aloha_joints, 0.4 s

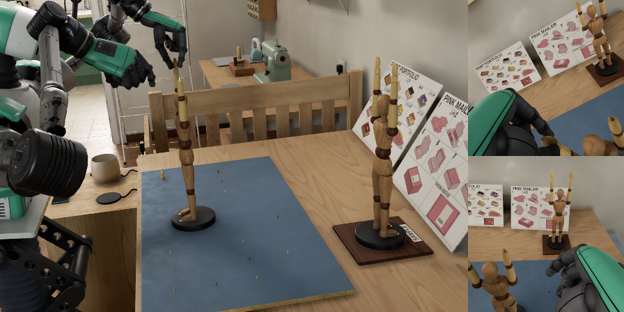R joints 101 60 -37 139 -89 102 -72, 335 -113 429, 20 54 -82, 94 -34 0, 47, tips 15 4 124, 15 89 125, 6 44 74, -10 41 66, -21 39 59. L joints 123 36 -71 109 84 -101 78, 438 48 432, 6 -12 -99, -100 -8 -5, 0, tips 16 -35 125, 16 -56 126, 6 -44 67, -10 -41 60, -22 -40 54. Torso joints 254. Base. Camera 385 -1270 679, 13 92 -36, 98 -16 -7
[2.142, 0.621, -1.235, 1.894, 1.457, -1.769, 1.362, 0.00, 0.016, -0.035, 0.125, 0.016, -0.056, 0.126, 0.006, -0.044, 0.067, -0.010, -0.041, 0.060, -0.022, -0.040, 0.054, 1.768, 1.039, -0.643, 2.427, -1.545, 1.780, -1.252, 0.49, 0.015, 0.004, 0.124, 0.015, 0.089, 0.125, 0.006, 0.044, 0.074, -0.010, 0.041, 0.066, -0.021, 0.039, 0.059, 0.254, 0.000, 0.000, 0.000]

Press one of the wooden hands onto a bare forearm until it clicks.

[2.142, 0.620, -1.236, 1.892, 1.457, -1.770, 1.361, 0.04, 0.016, -0.032, 0.125, 0.016, -0.059, 0.126, 0.007, -0.044, 0.066, -0.010, -0.041, 0.059, -0.022, -0.041, 0.053, 1.767, 1.039, -0.644, 2.427, -1.546, 1.780, -1.252, 0.49, 0.015, 0.005, 0.124, 0.015, 0.089, 0.125, 0.006, 0.044, 0.075, -0.010, 0.041, 0.066, -0.021, 0.039, 0.059, 0.254, 0.000, 0.000, 0.000]
